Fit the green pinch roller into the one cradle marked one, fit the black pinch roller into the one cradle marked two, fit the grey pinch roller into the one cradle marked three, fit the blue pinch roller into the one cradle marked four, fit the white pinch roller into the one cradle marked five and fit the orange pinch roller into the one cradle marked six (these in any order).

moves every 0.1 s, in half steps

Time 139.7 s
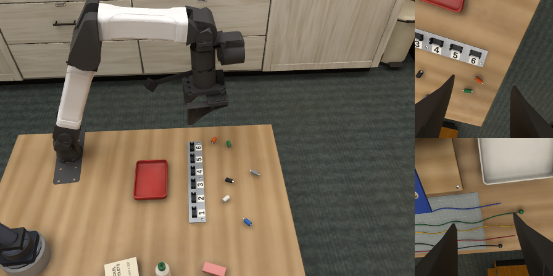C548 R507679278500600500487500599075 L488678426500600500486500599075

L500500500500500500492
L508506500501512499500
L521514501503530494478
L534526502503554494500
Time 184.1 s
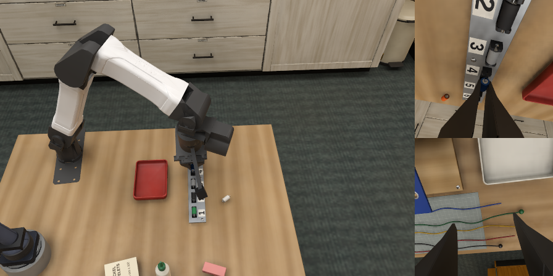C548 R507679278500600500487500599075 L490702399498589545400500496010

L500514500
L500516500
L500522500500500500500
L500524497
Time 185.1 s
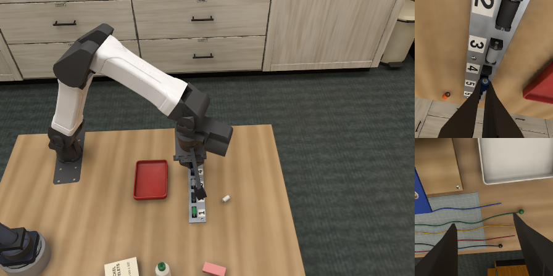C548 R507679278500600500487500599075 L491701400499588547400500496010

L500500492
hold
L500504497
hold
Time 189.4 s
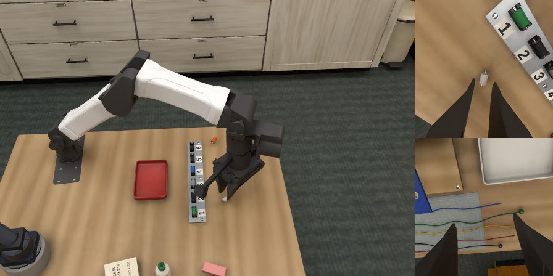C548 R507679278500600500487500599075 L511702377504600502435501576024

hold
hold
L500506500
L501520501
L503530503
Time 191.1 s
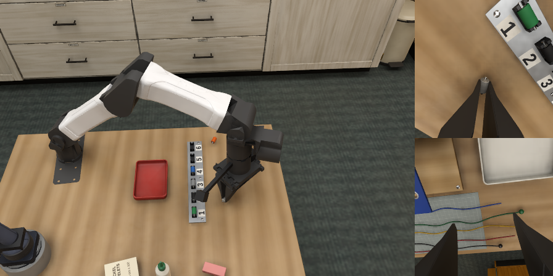C548 R507679278500600500487500599075 L512707378504600502435501576010

L499468504500498500500
L485460524500480500500
L465464547501458501500
L444472577501432501500
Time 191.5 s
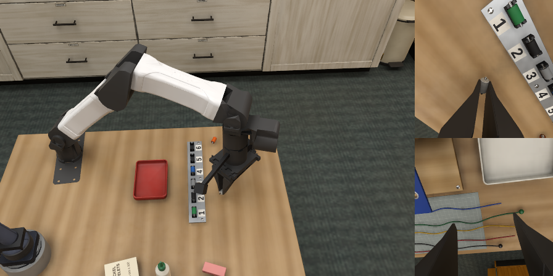C548 R507679278500600500487500599075 L509700382503600503426500567010

L430484597501414501500
L426494601501410501500
L432500593503416503500
L446504578504432501500
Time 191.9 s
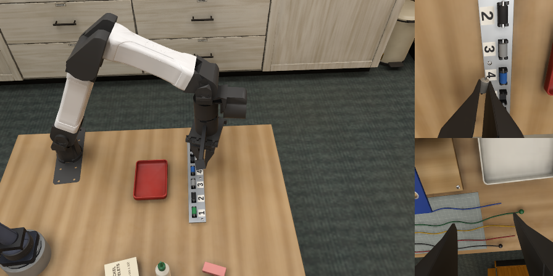C548 R507679278500600500487500599075 L496699400500600505402499519010

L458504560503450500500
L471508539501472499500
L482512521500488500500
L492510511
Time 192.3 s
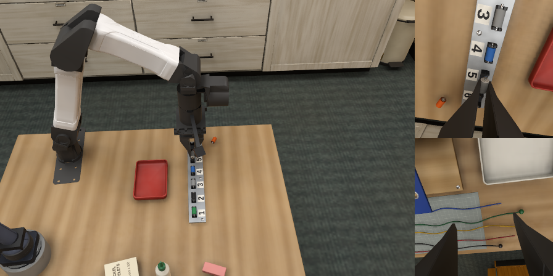C548 R507679278500600500487500599075 L490700408499600506400499496010

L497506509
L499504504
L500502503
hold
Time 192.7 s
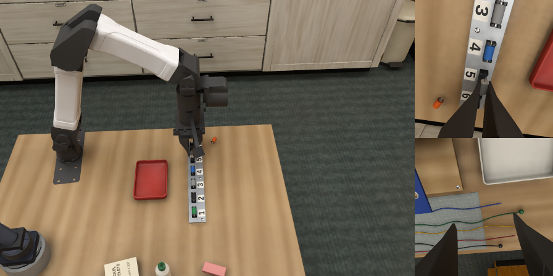C548 R507679278500600500487500599075 L489701409498600506400499496010

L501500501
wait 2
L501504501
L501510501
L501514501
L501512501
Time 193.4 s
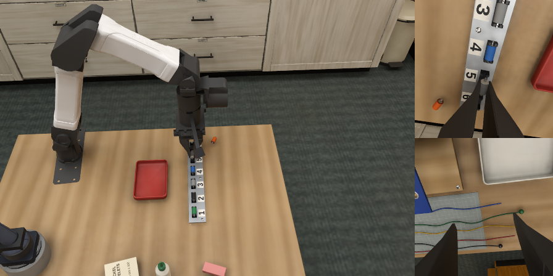C548 R507679278500600500487500599075 L490703409499600506400499495010

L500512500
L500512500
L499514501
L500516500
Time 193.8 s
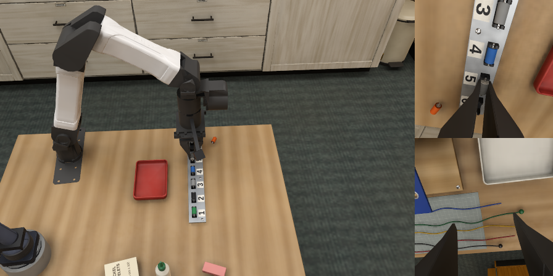C548 R507679278500600500487500599075 L490705409499600506400499495010

L500514500
hold
hold
L500500500500500500500
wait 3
L500502500500500500514
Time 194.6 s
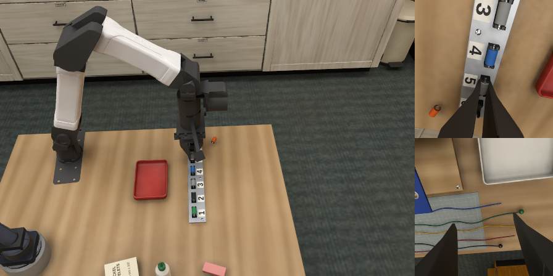C548 R507679278500600500487500599075 L490706409499600506400499495010

hold
hold
hold
L501494501
L501480501
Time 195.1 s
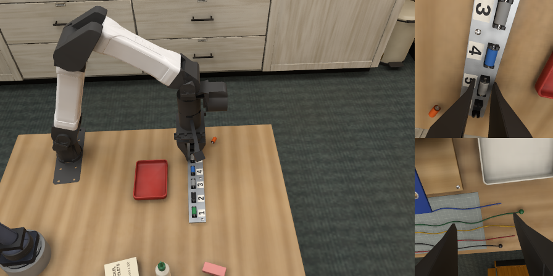C548 R507679278500600500487500599075 L490705409499600506400499495024

L507466510501506501500
L523462525499522501500
L540468545499538501500
L554482562497552503500
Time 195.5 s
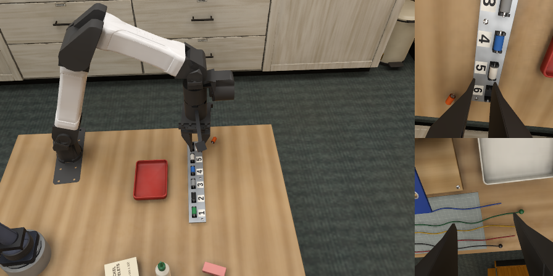C548 R507679278500600500487500599075 L494699413499600505400499507024

L556494566496556504500
L549504556496548504500
L534510542497534503500
L520514528
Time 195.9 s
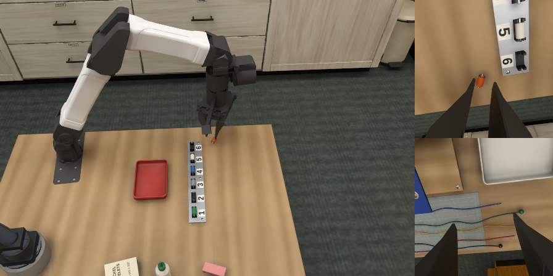C548 R507679278500600500487500599075 L503699424498600504407497538024

L510514515
L503512508
hold
L500504503
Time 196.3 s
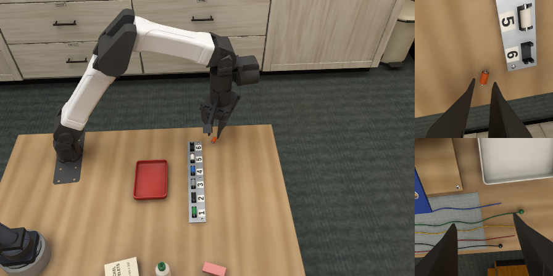C548 R507679278500600500487500599075 L504701426498600504408497540024

L500504503
hold
hold
hold
L499508499
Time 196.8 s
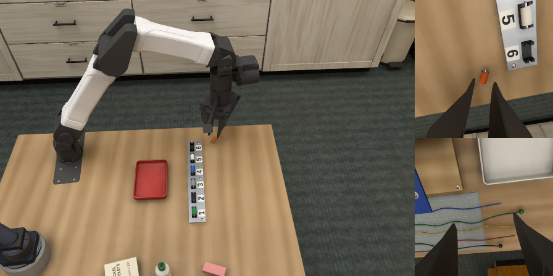C548 R507679278500600500487500599075 L504701427498600504408497540024

L500524500
L500534500
L500528500499502499500
L500518500499502499492
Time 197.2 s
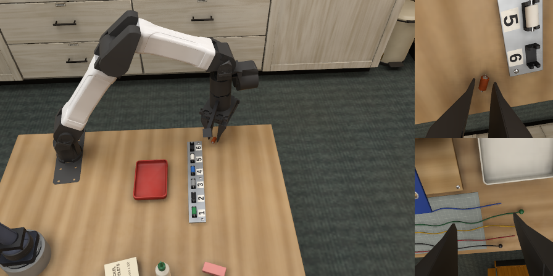C548 R507679278500600500487500599075 L504706427498600504408497540024

hold
hold
hold
L499502499499500501484
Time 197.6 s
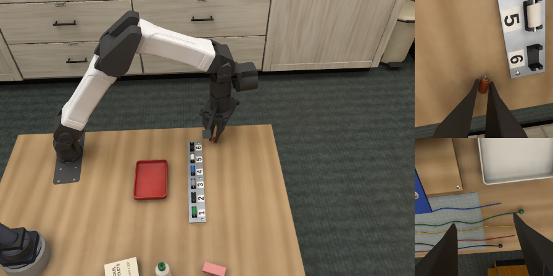C548 R507679278500600500487500599075 L504707427499600504409497540016

hold
hold
L500502500500500500500
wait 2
L499484499
L494468497500496500500
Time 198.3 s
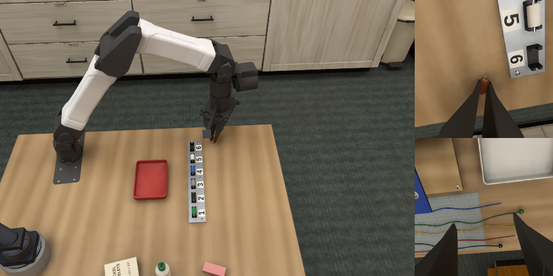C548 R507679278500600500487500599075 L504706427498600504409497540010

L469458489501472499500
L438462478501444499500
L425476474501434499500
L432492475501440499500
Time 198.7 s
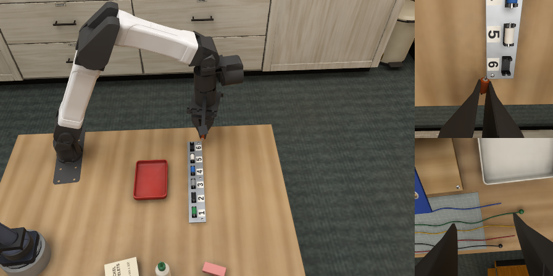C548 R507679278500600500487500599075 L495700424498600504401498513010

L456504482501462499500
L477508486
L493510490
L497508494
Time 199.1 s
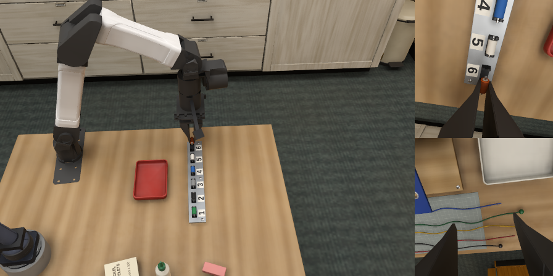C548 R507679278500600500487500599075 L489701420498600504400498497010

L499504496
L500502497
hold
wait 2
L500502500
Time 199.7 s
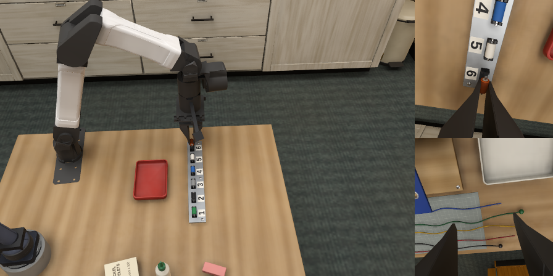C548 R507679278500600500487500599075 L489702420498600504400498497010

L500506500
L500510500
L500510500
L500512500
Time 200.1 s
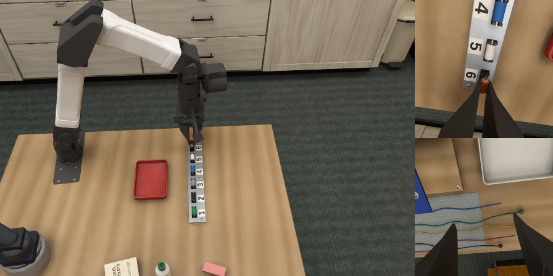C548 R507679278500600500487500599075 L489703420498600504400498497010

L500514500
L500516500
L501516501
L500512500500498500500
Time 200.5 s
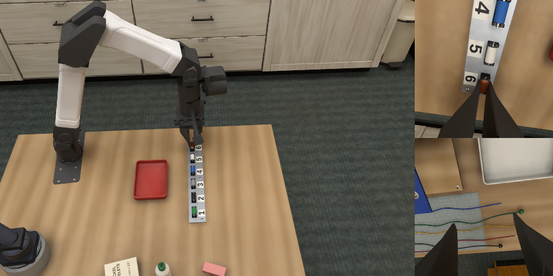C548 R507679278500600500487500599075 L489705420498600504400498497010

L500510500
hold
hold
L500500500500500500500
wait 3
L500502500500500500514
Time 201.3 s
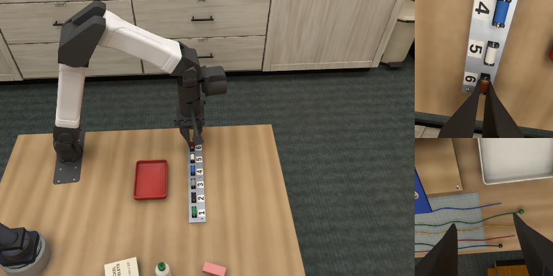C548 R507679278500600500487500599075 L489705420499600504400499497014

hold
hold
hold
L500496500500500500516
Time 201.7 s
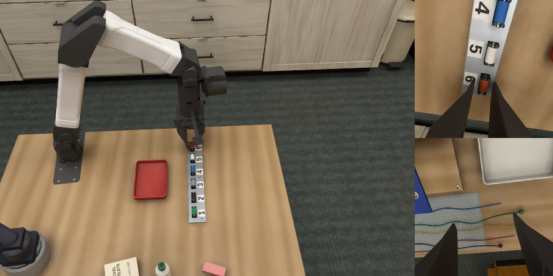C548 R507679278500600500487500599075 L489705420499600504400499497035

L499484499
L496468499
L489448497
L480438495
